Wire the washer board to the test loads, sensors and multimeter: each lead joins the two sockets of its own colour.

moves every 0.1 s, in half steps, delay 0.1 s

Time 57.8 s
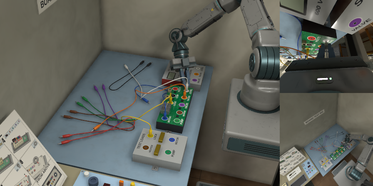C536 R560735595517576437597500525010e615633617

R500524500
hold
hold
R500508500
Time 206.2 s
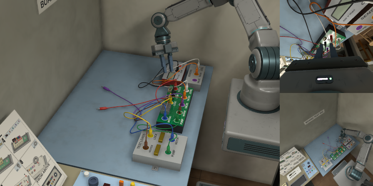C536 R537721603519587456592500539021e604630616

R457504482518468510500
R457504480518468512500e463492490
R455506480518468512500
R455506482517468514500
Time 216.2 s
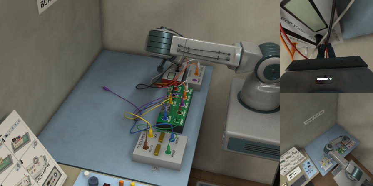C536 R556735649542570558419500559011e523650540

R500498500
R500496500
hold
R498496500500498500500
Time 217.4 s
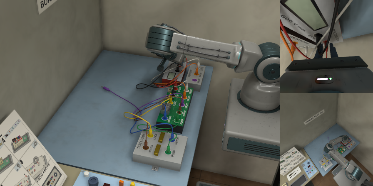C536 R556735649541571557419500558022e523647541

R492440488498502500500
R489422485493510505500
R487418485485518511500
R487420487482524517500
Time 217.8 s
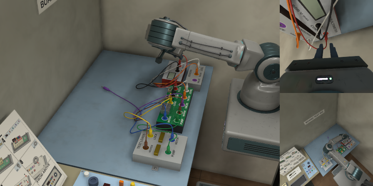C536 R554722646542574553421500562022e524639537

R487426487480528518500
R479432483479528520500
R471438481481528520500
R458454478483528521500
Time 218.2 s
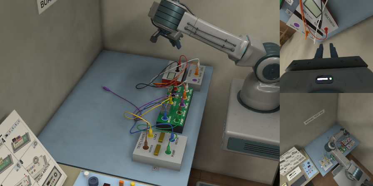C536 R550707643539586533435500576022e530624541

R444474473483528523500
R436496474484528525500
R436512476486526526500
R436520476486526526500
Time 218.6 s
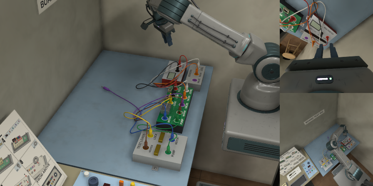C536 R538702637528595515453500588022e533618545

R436522476488528526500
R438524476490528526500
R438524476492528527500
R438524476492526527500e501502504
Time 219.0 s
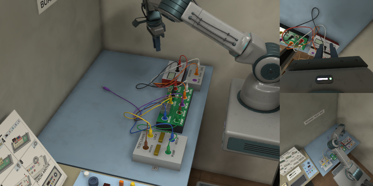C536 R525707632511599503472500596022e534618549

R438524476494526527500e500502500
R440526476496528528500e501498496
R440524476497528530500e501494494
R440524476498528528500
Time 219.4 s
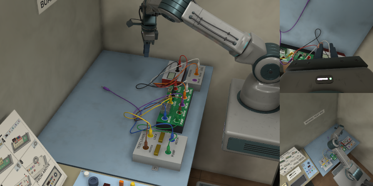C536 R511713627491600499492500600022e534618549

R440526476500526529500
R440526476502526529500
R440524476504528528500
R440524476504528528500
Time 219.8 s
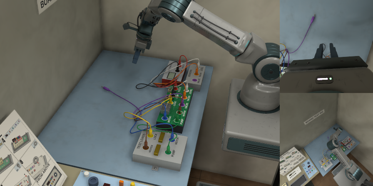C536 R498718622470595504512500599022e534617547

R440526474506526528500
R442526475508526528500
R442524475508528526500e488512471
R442524477508528526500e482522463
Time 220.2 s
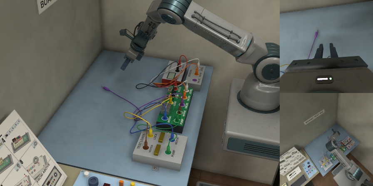C536 R486724617454587516532500595022e533617543

R440526474510528527500
R444530475513528525500
R446534478515528524500
R451542479515526524500
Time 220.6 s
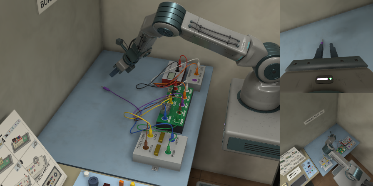C536 R473730612443576533551500586022e529624533

R459548483514524521500
R475550490511516515500
R491546496505508507500
R500528502
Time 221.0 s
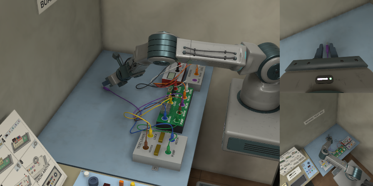C536 R466740609441565547562500578022e523643518

hold
hold
hold
R500512502
R500524502
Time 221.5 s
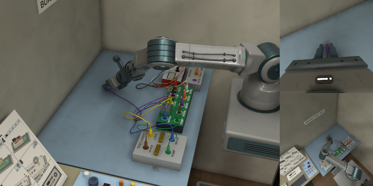C536 R466742609440565548563500578022e523647517

R500526502
R500518502
R498510502
hold
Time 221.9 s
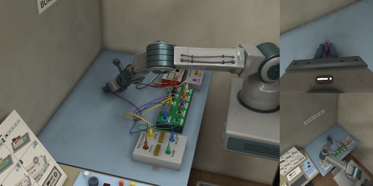C536 R466747609440565548563500578022e522652518

hold
R500502502500498500478
hold
R500502502500500500500
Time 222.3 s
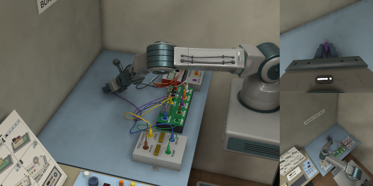C536 R466747609440564548563500578013e522652518

hold
hold
hold
R498474498497506497500
R499446496493514492500
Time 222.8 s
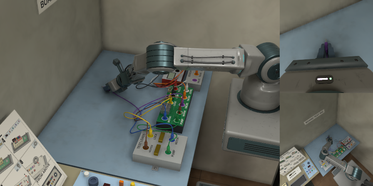C536 R466747610440564548563500578010e522652518

R511434496488522487500
R527442498485528484500
R541454499481530484500
R549464499481530484500
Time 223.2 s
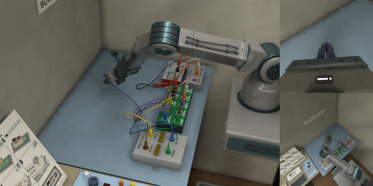C536 R468736609453572551574500568010e526632523

R553474500481530485500
R555480500478532487500
R557484500478532487500
R559486503478530489500
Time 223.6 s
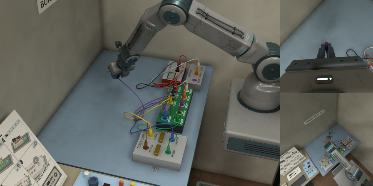C536 R480730609473583548587500549010e535613540

R559488503475530490500
R557486502475532490500
R557486502475532492500
R557488502477532495500
